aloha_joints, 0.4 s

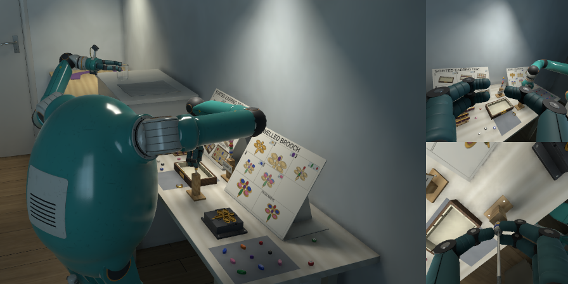R joints 88 42 -74 105 -94 87 63, 411 -52 128, 1 0 -100, -95 -31 -1, 5, tips 0 -12 129, 12 11 130, -12 8 130. L joints 35 61 30 80 -56 88 -131, 471 410 436, 47 -88 -8, -88 -47 11, 21, tips 0 20 129, 12 -18 130, -12 -18 130. Torso joints 483. Base. Camera -928 -1116 846, 76 56 -34, 60 -80 2
[0.603, 1.065, 0.520, 1.392, -0.979, 1.532, -2.280, 0.16, 0.000, 0.020, 0.129, 0.012, -0.018, 0.130, -0.012, -0.018, 0.130, 1.535, 0.728, -1.292, 1.836, -1.637, 1.517, 1.103, 0.04, 0.000, -0.012, 0.129, 0.012, 0.011, 0.130, -0.012, 0.008, 0.130, 0.483, 0.000, 0.000, 0.000]

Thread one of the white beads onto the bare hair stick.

[0.603, 1.065, 0.520, 1.392, -0.979, 1.532, -2.280, 0.16, 0.000, 0.020, 0.129, 0.012, -0.018, 0.131, -0.012, -0.018, 0.131, 1.536, 0.728, -1.291, 1.837, -1.635, 1.518, 1.103, 0.11, 0.000, -0.017, 0.129, 0.012, 0.016, 0.130, -0.012, 0.013, 0.130, 0.483, 0.000, 0.000, 0.000]
